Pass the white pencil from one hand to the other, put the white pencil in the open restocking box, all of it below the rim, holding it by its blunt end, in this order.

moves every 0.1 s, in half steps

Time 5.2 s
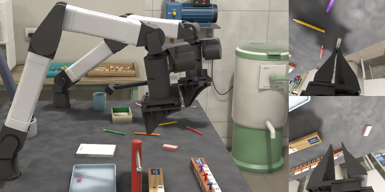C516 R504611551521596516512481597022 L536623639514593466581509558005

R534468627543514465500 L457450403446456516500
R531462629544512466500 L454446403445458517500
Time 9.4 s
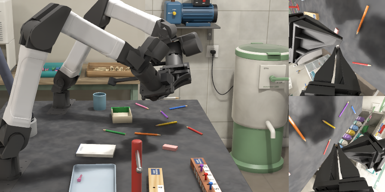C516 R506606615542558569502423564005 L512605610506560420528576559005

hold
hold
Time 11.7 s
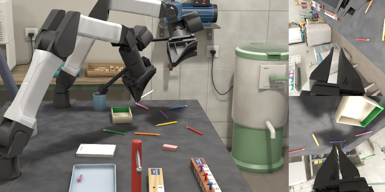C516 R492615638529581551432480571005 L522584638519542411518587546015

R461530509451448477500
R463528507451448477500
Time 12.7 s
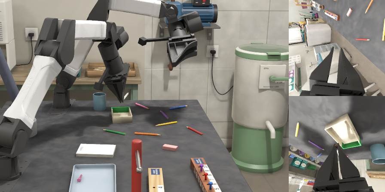C516 R479618644527591532406519527005 L522584638519542411518587546015

R494524491484480488500
R500518493490488489500
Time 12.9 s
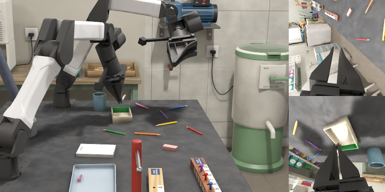C516 R478620644528591531405522521005 L522584638519542411518587546015

hold
hold
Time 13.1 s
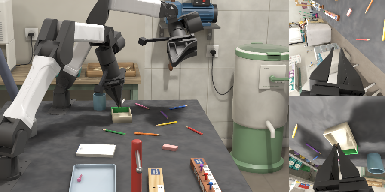C516 R478622643528592528405523520005 L522584638519542411518587546015

R505494503
hold
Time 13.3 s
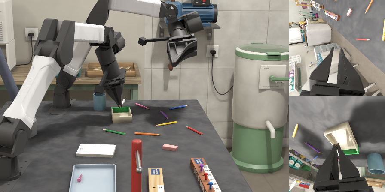C516 R478622643528592529405523520005 L522584638519542411518587546015

hold
R509498496502500497500
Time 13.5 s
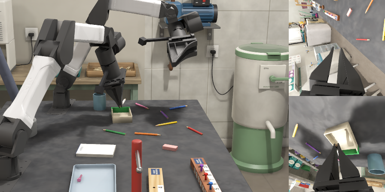C516 R478622643529591529405524520005 L522584638519542411518587546015

R515508491500502496500
R516540486497502498500
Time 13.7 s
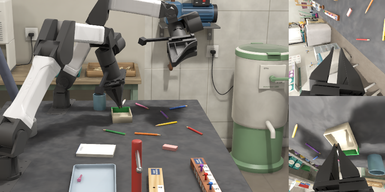C516 R478623643529592528405524520005 L522583638519542411518587546015

R512570484493502500500
R512578488
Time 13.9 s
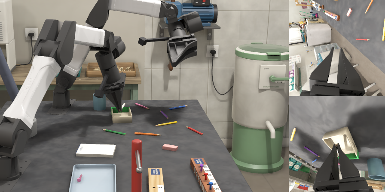C516 R478627641528592527405523520005 L522583638519542411518587546015

R514574492
R515564498
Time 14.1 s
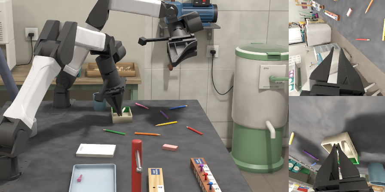C516 R478630641528593526405523520005 L522583638519542411518587546015

R514554499
hold
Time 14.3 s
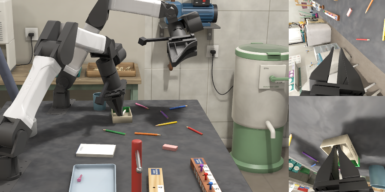C516 R479632641528592527405523520005 L522583638519542411518587546015

R511538497
R509532496496500500500
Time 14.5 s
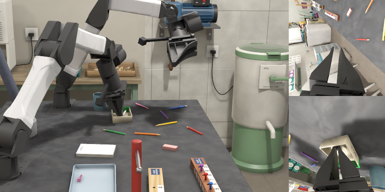C516 R479633642528592527405523520005 L522583638519542411518587546015

hold
hold
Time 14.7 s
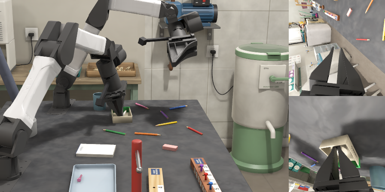C516 R479633642528592527405523520005 L522583638519542411518587546015

R507528493494500501510
hold
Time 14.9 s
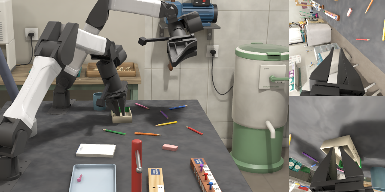C516 R480633642530592527405525520015 L522583638519542411518587546015

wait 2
R499518494496500502500
R496478502500498500500
R490432508504496498500
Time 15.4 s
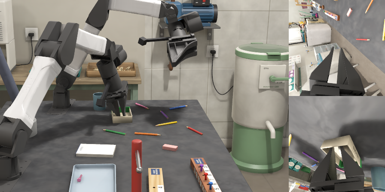C516 R480633642530592527405525520015 L522583638519542411518587546015

R483388504507498497500
R476350497508500498500
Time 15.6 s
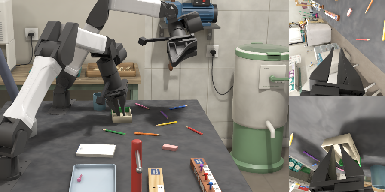C516 R480630642529592527405525520015 L522583638519542411518587546015

R472330492
R464328482
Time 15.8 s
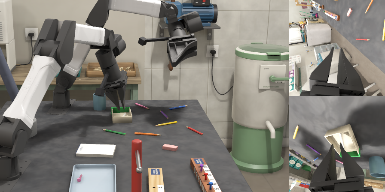C516 R479621642530591529405525520015 L522583638519542411518587546015

R464352478
R466388472
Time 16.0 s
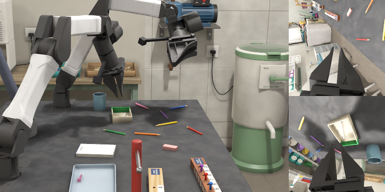C516 R477610643531590532406525521015 L522583638519542411518587546015

R471430470
R478460475
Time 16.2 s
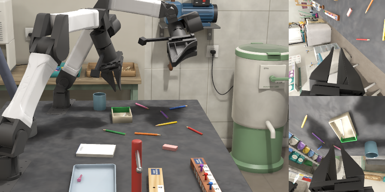C516 R476607641530590531405525520015 L522583638519542411518587546015

hold
hold
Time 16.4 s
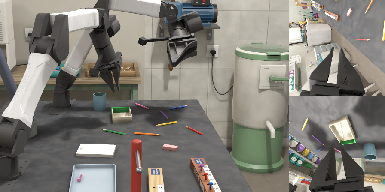C516 R475607639529591529405524520015 L522583638519542411518587546015

hold
hold
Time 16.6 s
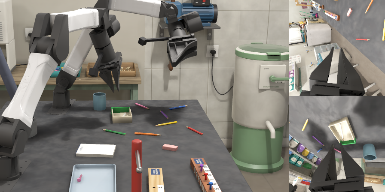C516 R475607639529591528405524520015 L522583638519542411518587546015

hold
hold
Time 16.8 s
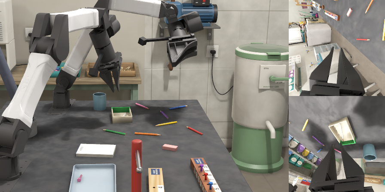C516 R474607639529591528405524520015 L522583638519542411518587546015

hold
hold
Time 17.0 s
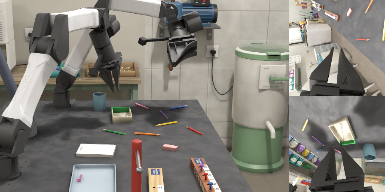C516 R474607639529591528405524520015 L522583638519542411518587546015

hold
hold
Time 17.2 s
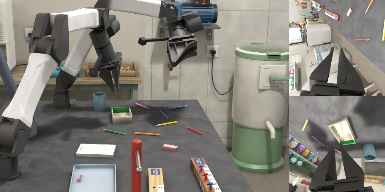C516 R474607639529591528405524520015 L522583638519542411518587546015

done
